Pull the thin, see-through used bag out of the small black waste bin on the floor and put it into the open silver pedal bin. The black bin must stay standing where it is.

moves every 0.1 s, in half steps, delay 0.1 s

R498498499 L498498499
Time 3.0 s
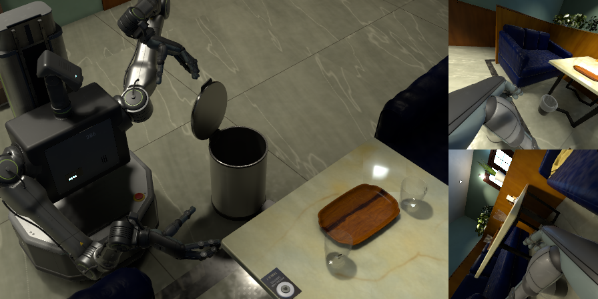C545 R480835504584497555554515417114t518487647i525624648m505625649r485625645l467623622e382905525 L458792634519571432407490464114t518513647i525376648m505376649r485375645l467377622e431782739

Lm500502500
Li498500500m500523498r500512501l500503502
Li495500500m500552482r500549492l502526508
Li494500499m502564454r502570465l507563495
Li495500499m503546449r503559437l509572461
L497498501m502519464r503528448l506546446
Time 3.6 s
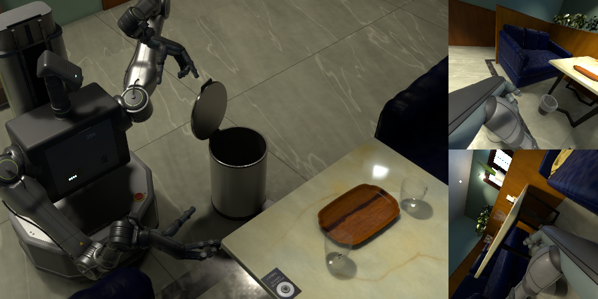C545 R480835504584497555554515417114t518487647i525624648m505625649r485625645l467623622e382905525 L458792634519571432407490463085t518513647i519377648m506444607r487447609l473441616e431782739

Lr501506474l502513457
Lm500501492l499498481
Lr500500497l500498494
Lr500500497l501500498
R497494501 L498494499l501500498
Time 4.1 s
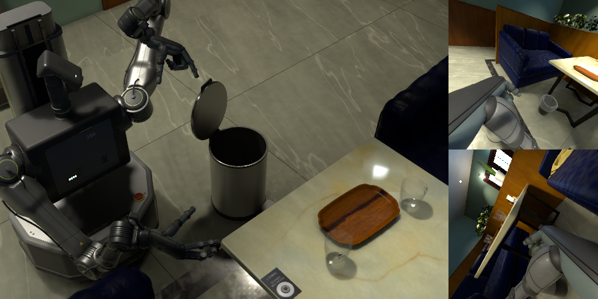C545 R480835504584497555554515417114t518487647i525624648m505625649r485625645l467623622e382905524 L458792634519571432407490463083t518513647i518376647m507448589r488453581l475453572e431782739

R497484501e501488503 L498486499r500500498e503486499
R497470501e499472502 L497472501l500500499e503472499
R498456499e499458502 L496456501r500499499e504458499
R500444500e501446498 L496442501r500499499e498448499
R500436500e504440495 L498434499e494442498
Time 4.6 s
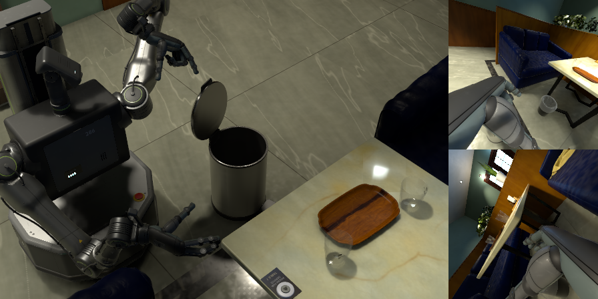C545 R480829504584497555554515417114t518487647i525624648m505625649r485625645l467623622e382899524 L457785634519571432407490464083t518513647i518376647m507448589r488453579l475454571e430776739

R497436501e504442495 L498438499e496444499
R497442501e501446498 L498444499e501448498
R498446499e500450500 L498448499e503450499
R498450499e499452502 L497450501e504450499
R498450499e499450502 L497448501e504450499
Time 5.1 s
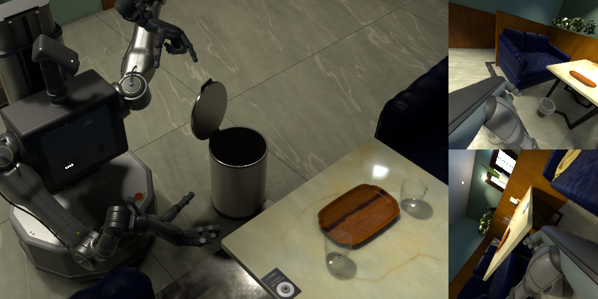C545 R480816504584497555554515417114t518487647i525624648m505625649r485625645l467623622e383887523 L458773634519571432407490463083t518513647i518376647m507448589r488452579l475454571e429765739

R498450499e499450502 L497448501e504450499
R497446501e500450500 L498448499e504448499
R497448501e500450500 L496448499e504450499
R497450501e499452502 L496450499e506450500
R498448499e499450502 L496448501e504450499
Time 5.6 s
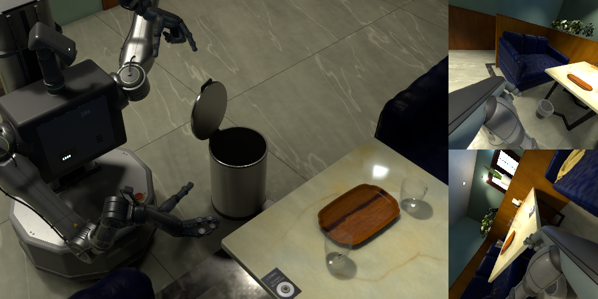C545 R480805504584497555554515417114t518487647i525624648m505625649r485625645l467623622e383876524 L458762634519571432407490464083t518513647i518376647m507448589r488452579l475454571e429754739

R498448499e499448502 L497448501e506448500
R498448499e499450502 L497450501e509448499
R498456499e498454508 L498456499e515452501
R497470501e497466510 L498470499e515464501
R497484501
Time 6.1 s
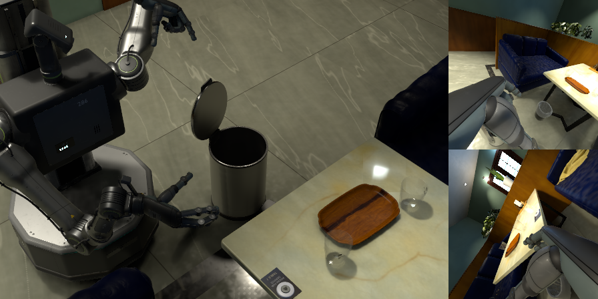C545 R480796504584497555554515417114t518487647i525624648m505625649r485625645l467623622e382866524 L458753634519571432407490463083t518513647i518376647m507448589r488452579l475454571e430743739

hold
hold
hold
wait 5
L518498478502502501500t500498501i500508502
L539502456505506504500t500495501i500511502
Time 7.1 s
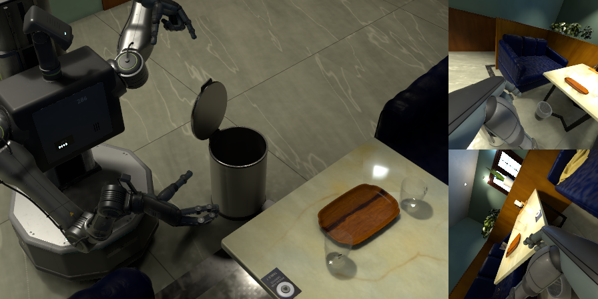C545 R480795504584497555554515417114t518487647i525624648m505625649r485625645l467623622e382865525 L458752634519571432407490464083t518513647i518376647m507448589r488452579l475454571e431742739

L567508429508510509500t500492501i500513501
L583516418509512511500t500490501i500512500
L594520413508514509500t500490500i500511500
L597528416508514509500i500505500
L599534421506514506500i500505500
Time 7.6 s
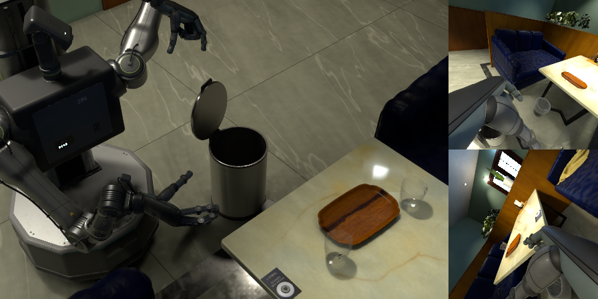C545 R480795504584497554554515417114t518487647i525624648m505625649r485625645l467623622e382865525 L474755619508576435405485471059t518499650i518396649m507448589r488452579l475454571e456734726

L601540423504512508500t500499498i500504500
L603546428503512505500t500495500i500503500
L601552434501512504500t500494500
L594554442501512503500t500494500
L589552447499512504500t500495500e606586446
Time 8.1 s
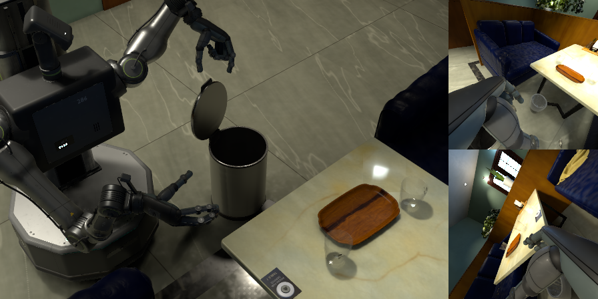C545 R480795504584497554554515417114t518487647i525624648m505625649r485625645l467623622e382865525 L496765604496578437404480481052t518494648i518400649m507448589r488452579l475454571e484744713

L582550453499510502500t500498500i500502500e569562461
L579554456499510502500t500493500i500508500m500500498r500500498l500500499e548548474
L582558461499510502500t500499500i500501500m500500499r500500499l501500500e541550478
L581562463497510501500t500499500i500497500e565588467
L584566462497510501500i500495500m500500501r500500501l500500501
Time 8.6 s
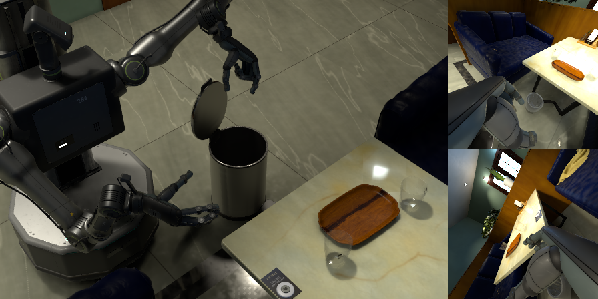C545 R480795504584497554554515417114t518487647i525624648m505625649r485625645l467623622e382865525 L514778594488578438403476490044t518488648i518404649m507448588r488452578l475454570e497757706

R500498500 L586574461497510501500
L587578459497510501500
L589584459497510501500
L591586460497510501500
L591588460500510500500
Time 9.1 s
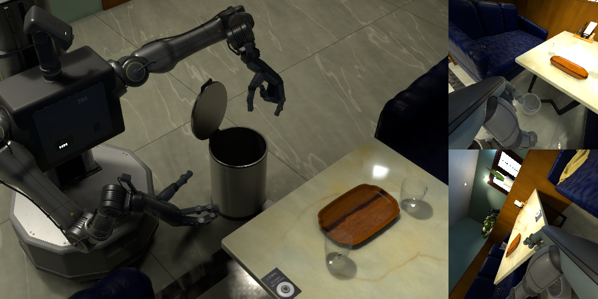C545 R480795504584497554554515417114t518487647i525624648m505625649r485625645l467623622e382865525 L534795586480576438403474499046t518488648i518400649m507448588r488452579l474454571e510786695

L588590461500508500500
L584592460500508500500
L582594461500508500500
L581596463501508498500
L579598465501506498500
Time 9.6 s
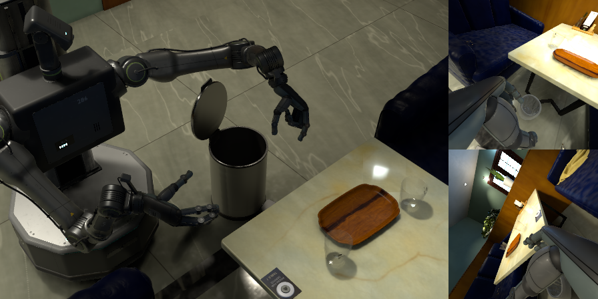C545 R480795504584497554554515417114t518487647i525624648m505625649r485625645l467623622e382865525 L553815578474576440404472506046t518488648i518400649m507448588r488452579l474454571e515812681

L576602466501506496500
L572604467
L569606468501504496500
L565608468501504496500
L561610474499504496500
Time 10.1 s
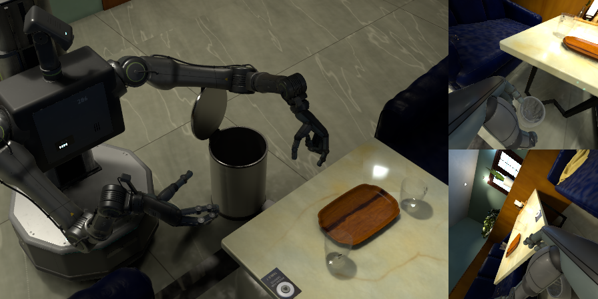C545 R480795504584497554554515417114t518487647i525624648m505625649r485625645l467623622e382865525 L570838572472576442404473511046t518488648i518400649m507448588r488452579l474454571e514829668

L558612477500502494500
L552616481499502491500
L549618484499502491500
L544620487497500491500
L541622490497500491500
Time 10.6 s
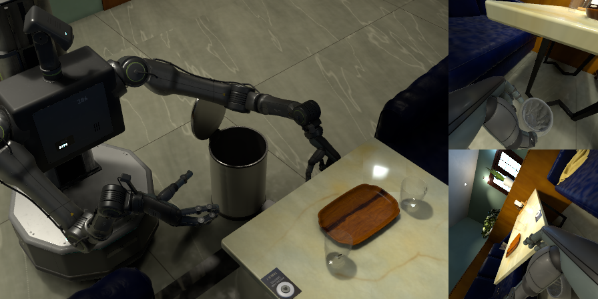C545 R480795504584497554554515417114t518487647i525624648m505625649r485625645l467623622e382865525 L582864568472577442404476514046t518488648i518400649m507448588r488452579l474454571e510841659

L535624495497498489500
L532626498497498489500
L529626501496496486500
L525626502494496486500
L518628504494496486500
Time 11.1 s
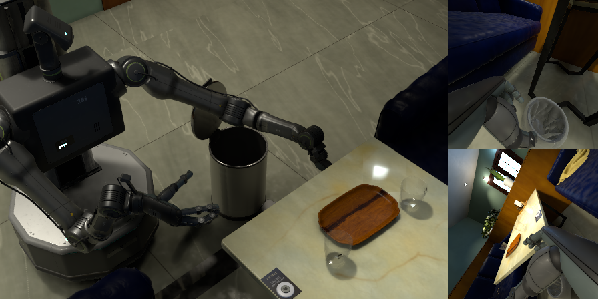C545 R480795504584497554554515417114t518487647i525624648m505625649r485625645l467623622e382865525 L590891567478577440403483514046t518488648i518400649m507448588r488452579l474454571e505852652

L513626506495494484500
L508616509497494484500
L503600509496492486500
L502566507499494489500
hold
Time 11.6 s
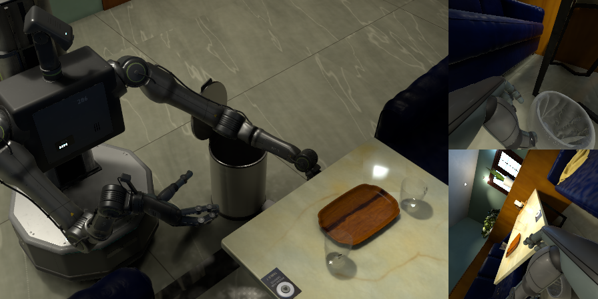C545 R480795504584497554554515417114t518487647i525624648m505625649r485625645l467623622e382865525 L593917569487577437401493512046t518488648i518400649m507448588r488452579l474454571e500860646

hold
L499496502
hold
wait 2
L498494499
L496490499
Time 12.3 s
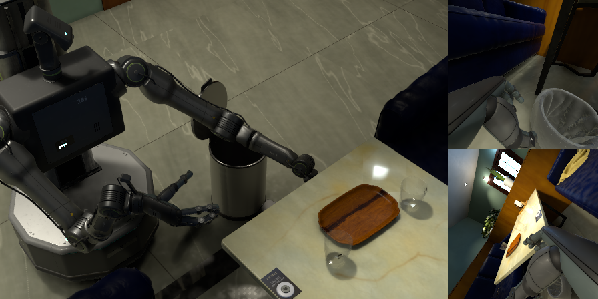C545 R480795504584497555554515417114t518487647i525624648m505625649r485625645l467623622e382865525 L593920569490577438401495510046t518488648i518400649m507448588r488452579l474454571e499860646

hold
hold
hold
hold
L495518490498498499500
L490540478499494497500
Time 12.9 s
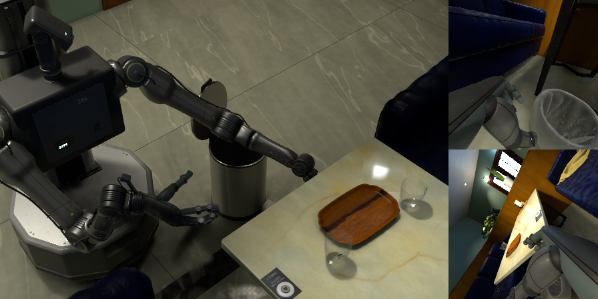C545 R480795504584497555554515417114t518487647i525624648m505625649r485625645l467623622e382865525 L593920569490577437401495510046t518488648i518400649m507448588r488452579l474454571e499860646

L482562465501492498500
L478568457501490496500
L477568453501486496500
L474566450500484494500t500497500i500502500
L476554452498484493500t500494500i500505500
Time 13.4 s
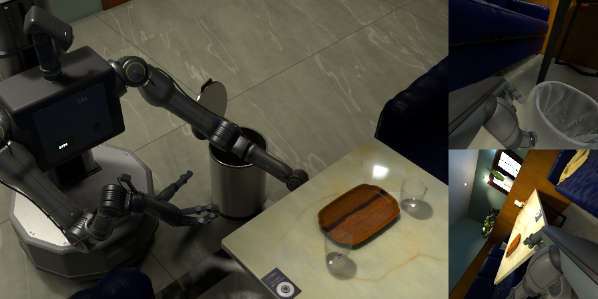C545 R480795504584497554554515417114t518487647i525624648m505625649r485625645l467623622e382865525 L590935560496577437400497502046t518488648i518401649m507448588r488452579l474454571e495864633

L478538457498486493500t500491500i500508500
L485520474t500489500i500510500
L492506491t500489500i500511500
Lt499490500i500512500
L498494506t499491500i500512500
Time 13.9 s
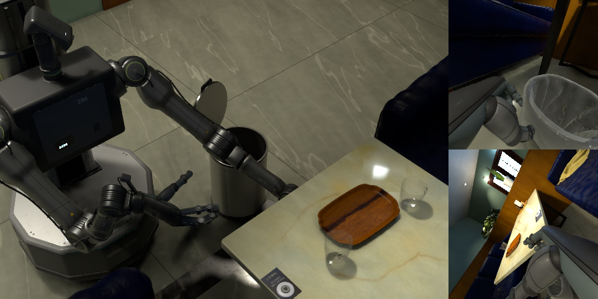C545 R480795504584497555554515417114t518487647i525624648m505625649r485625645l467623622e382865525 L588940554503577436400500496024t518473648i518414649m507448588r488452579l474454571e492865626

L496494505t500491500i500512500
L496494505t501490500i501512500
Lt501489500i501507500
L497494503t500491500i501506500
L497494503t500496500i500505500
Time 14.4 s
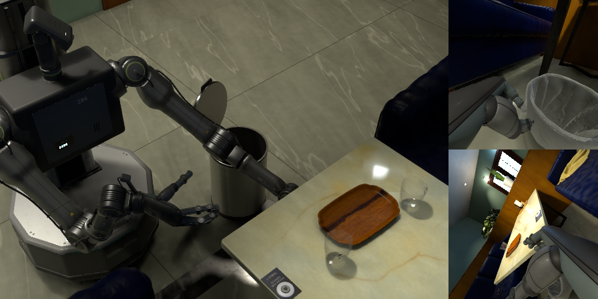C545 R480795504584497555554515417114t518487647i525624648m505625649r485625645l467623622e382865525 L587940555502577436400500496003t518459648i519428650m507448588r488452579l474454571e492866627

L496494505t500498499i500505499
Lt501491497i502511496m500500498r500499498l501500498
L497494503t501487496i502514495m500500496r500500496l501500497
L497496503t501489497i502510497
Lt501490497i501509497m500500496r500500496l501499497
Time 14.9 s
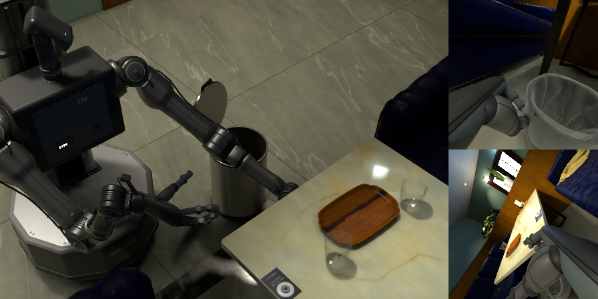C545 R480795504584497555554515417114t518487647i525624648m505625649r485625645l467623622e382865525 L587940556502577436400500496000t518453647i520437648m507448585r488452576l475453568e492866628

L497496503t501491497i501508497m500500496r500500497l501499497
Lt501494498i501506498m500500496r500500497l501499497
L497496503t501496499i501503499m500500496r500500497l500500497
L497496503t500498500i500502500m500500496r500499497l500500497
Lt500499500i500501500l500499498
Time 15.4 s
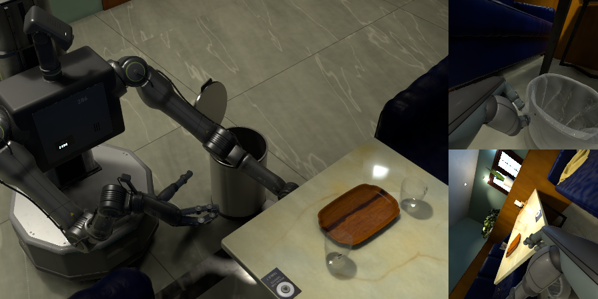C545 R480795504584497555554515417114t518487647i525624648m505625649r485625645l467623622e382865525 L587940556502577436400500496000t518454647i520436648m507448579r489452571l475452564e492866629

Li499500500m500500501r499498500l500499501
L497494501t500499500m500500503r499499502l500500502
Lm500500504r500500503l500501503
Lt500501500m500500504r500501503l500501503
Lm500500504r500501503l501501503
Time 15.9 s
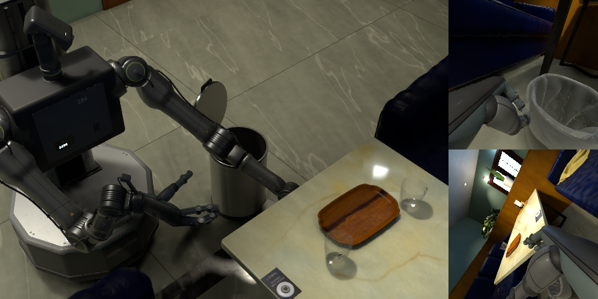C545 R480795504584497555554515417114t518487647i525624648m505625649r485625645l467623622e382865525 L587940556502577436400500496000t518454648i519436649m507448582r488451573l474453566e492866629

Li500499500
Lm500500502r500500502l501500502
L496494501
Lm500500501r500500501
Lm500500501r500500501
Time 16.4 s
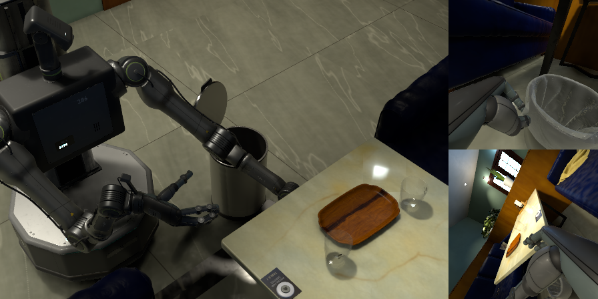C545 R480795504584497555554515417114t518487647i525624648m505625649r485625645l467623622e382865525 L587940557502577436400500496000t518455647i520435649m507448585r488452576l475453569e492867629

Ll500500501
Lm500500501
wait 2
L497496503t500498500i500503500m500500499l500500499
L496496505m500500498r500500498l500500498
Lt501497499m500500496r500500497l500500497
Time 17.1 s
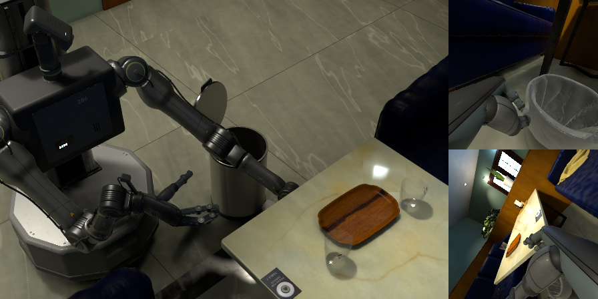C545 R480795504584497555554515417114t518487647i525624648m505625649r485625645l467623622e382865525 L587940557502577436400500496000t518454648i519436649m508448586r488452576l474453569e492867630

Li501503499r500500497
Lt501497499m500500497r500499497l501499498
hold
hold
Li500503499
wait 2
L507470504499504502500
L516446509501510504500
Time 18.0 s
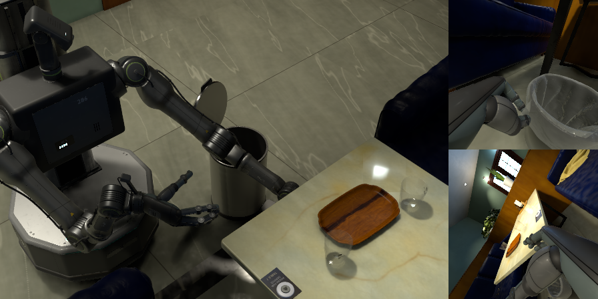C545 R480795504584497555554515417114t518487647i525624648m505625649r485625645l467623622e382865525 L587940557502577436400500497000t518454647i520437649m508448582r488451572l475452566e492867630

L522420511500514506500
L518410508500516506500
L515406499500516506500
L511406493498516506500
L507406485497512503500
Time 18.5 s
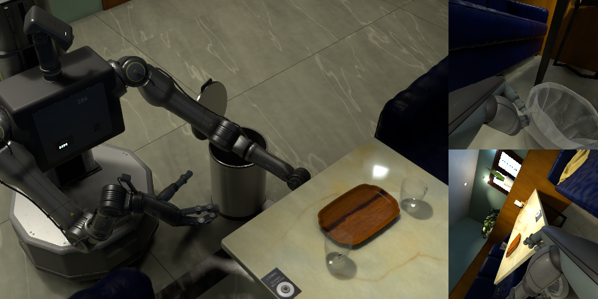C545 R480795504584497555554515417114t518487647i525624648m505625649r485625645l467623622e382865525 L591922558492577436400495507000t518454647i520437649m508448582r488451572l475452566e498861637

L502406480495510503500
L500402475495508503500
L497396470493506502500
L493388468494504500500
L493382470494502500500
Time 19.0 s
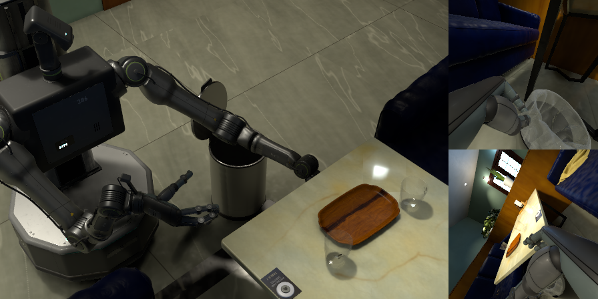C545 R480795504584497555554515417114t518487647i525624648m505625649r485625645l467623622e382865525 L592901552487574434401495513000t518454647i520437649m508448582r488451572l475452566e502856640

L490378472
L492374479495500503500
L491372489
L491374503501498504500
L491382527506494508500
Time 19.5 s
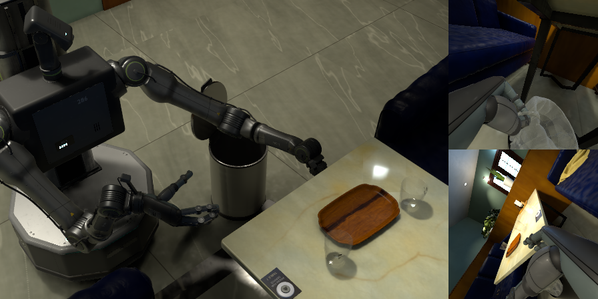C545 R480795504584497555554515417114t518487647i525624648m505625649r485625645l467623622e382865525 L590875548487572432401494512000t518454647i520437649m508448582r488451572l475452566e506850643

L492392552513490513500
L494412578520488515500
L495430599525488519500
L495450612529488520500
L493462618529488522500
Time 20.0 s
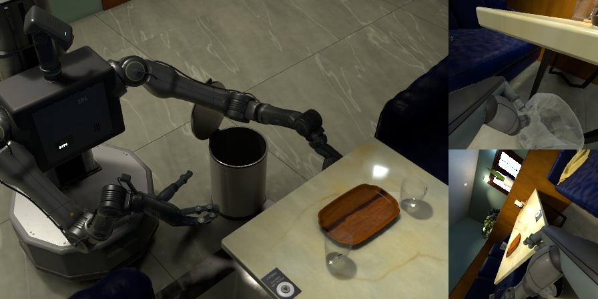C545 R480795504584497555554515417114t518487647i525624648m505625649r485625645l467623622e382865525 L588857565484579441402482501000t518454647i520437649m508448582r488451572l475452566e512838654

L490472616529488520500
L488480614529488520500
L486486603526490517500
L487490584520492515500
L491494554513494511500
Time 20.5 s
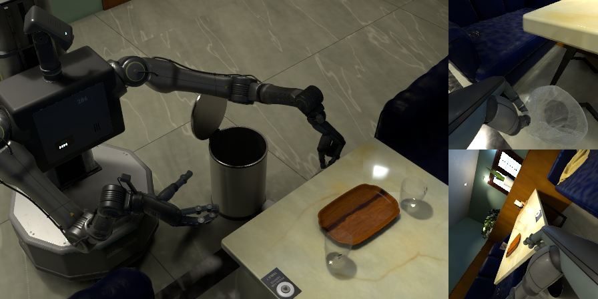C545 R480795504584497555554515417114t518487647i525624648m505625649r485625645l467623622e382865525 L585853588478587455406470488000t518454647i520437649m508448582r488451572l475452566e514829666

hold
hold
hold
hold
hold
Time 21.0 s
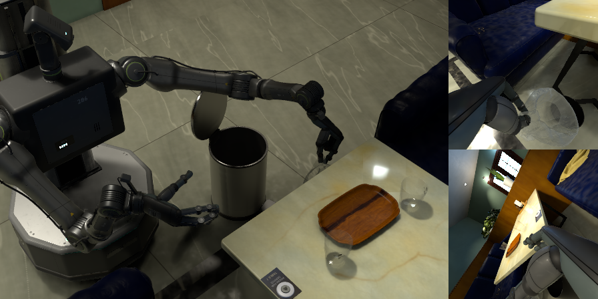C545 R480795504584497555554515417114t518487647i525624648m505625649r485625645l467623622e382865525 L585853591476587457407467485000t518454647i520437649m508448582r488451572l475452566e515828667

hold
L499498502
hold
hold
hold
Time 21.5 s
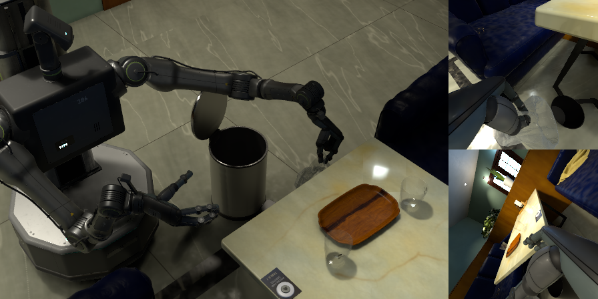C545 R480795504584497555554515417114t518487647i525624648m505625649r485625645l467623622e382865525 L585853592476587457407467486000t518454647i520437649m508448582r488451572l475452566e515828667

hold
hold
hold
hold
hold
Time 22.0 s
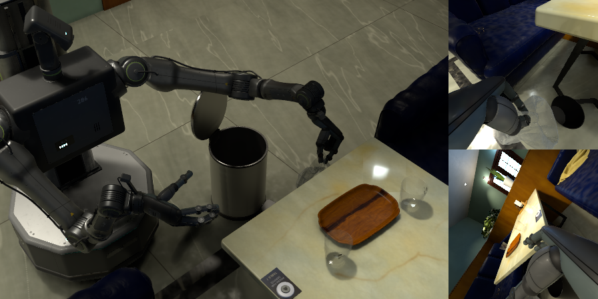C545 R480795504584497555554515417114t518487647i525624648m505625649r485625645l467623622e382865525 L585853592476587457407467486000t518454647i520437649m508448582r488451572l475452566e515828667

hold
R497496501
R497490501e500494500 L498490499e500496494
R497482501e500484500 L498482499e500488494
R498472499e499474502 L498472499e500478494
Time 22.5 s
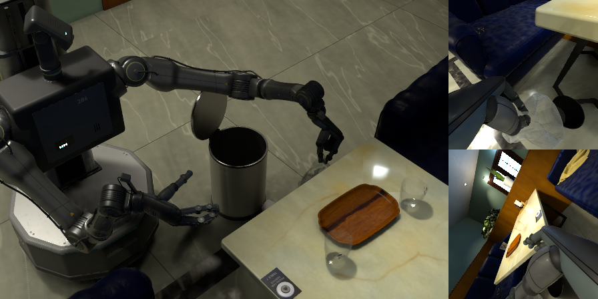C545 R480794504584497555554515417114t518487647i525624648m505625649r485625645l467623622e382864525 L585852592476587457407467486000t518454647i520437649m508448582r488451572l475452566e515827667

R498464499e499466502 L497464501e499470496
R498458499e499458502 L497456501e499460496
R497448501e500450500 L497446501e499454496
R497440501e503444497 L497436501e502446494
R497434501e504442493 L497432501e502444492
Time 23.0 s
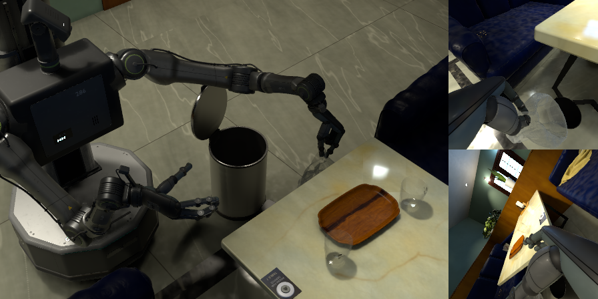C545 R480784504584497555554515417114t518487647i525624648m505625649r485625645l467623622e382855524 L585843592476587457407467486000t518454647i520437649m508448582r488451572l475452566e515818667

R498440499e502444494 L498438499e502448492
R498442499e501446496 L498442499e501450492
R498446499e500448500 L498446499e500452494
R497446501e500448500 L497444501e500450494
R496448501e499450502 L497446501e500452494
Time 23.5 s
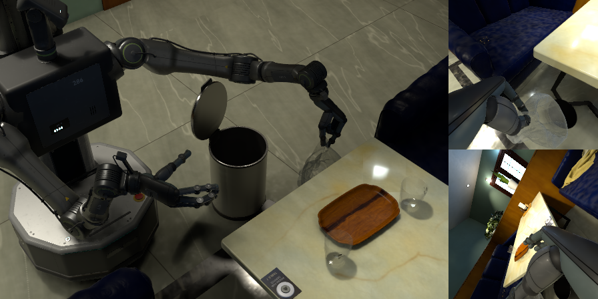C545 R481772504584497555554515417114t518487647i525624648m505625649r485625645l467623622e383843524 L585831592476587457407467486000t518454647i520437649m508448582r488451572l475452566e515806667

R496448501e499450502 L497446501e500452494
R498446499e500448500 L498444499e500450494
R498446499e499448502 L498446499e500450494
R497444501e500446500 L497442501e500448494
R497446501e499448502 L497446501e500450494
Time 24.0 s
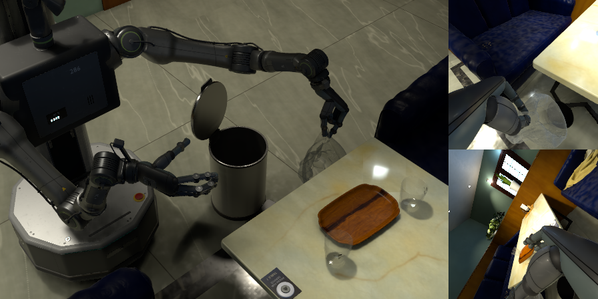C545 R481761504584497555554515417114t518487647i525624648m505625649r485625645l467623622e383831524 L585819592476587457407467486000t518454647i520437649m508448582r488451572l475452566e515795667

R497444501e502446501 L497442501e500450494
R497444501e500448500 L497444501e500450494
R497446501e500448500 L498446499e500452494
R496446499e500448500 L497444501e500450494
R496446499e500448500 L498446499e500450494
